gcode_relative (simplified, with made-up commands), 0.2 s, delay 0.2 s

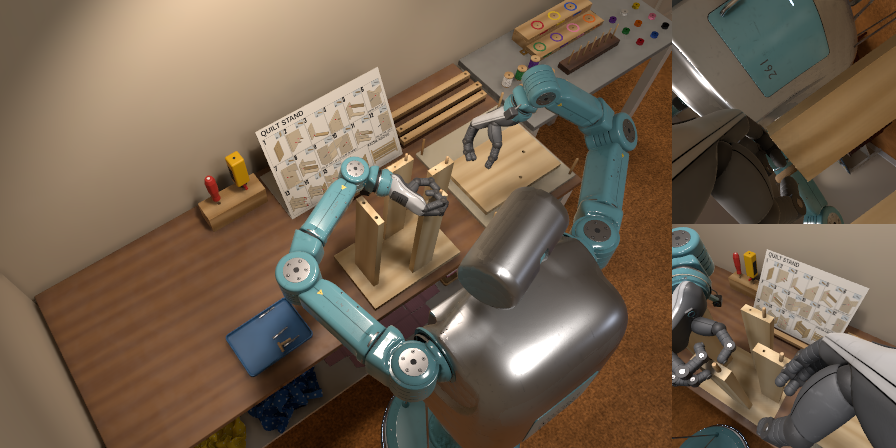R 361 -202 1242, -39 41 -82, 92 11 -39, 38, tips 15 20 124, 21 74 125, 4 73 125. L 360 -103 1192, -15 -97 -19, 99 -16 3, 6, tips 17 -32 107, 18 -62 108, 6 -43 73. Base. Camera -164 540 2397, 43 -27 -86, -57 -82 -2

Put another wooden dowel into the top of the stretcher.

T1 G91 G1 X0.0 Y0.0 Z0.0 A0.0 B0.0 C0.0 S38.4
T2 G91 G1 X0.8 Y6.2 Z14.7 A0.0 B0.0 C0.0 S5.8
